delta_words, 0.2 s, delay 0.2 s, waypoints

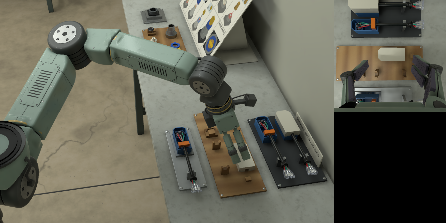R 177 841 773, 35 94 6, 17 0 -99, 104. Camera 909, 0 69 73, 100 0 0

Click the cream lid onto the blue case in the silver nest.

R right 12 down 2 near 2 tipright 1
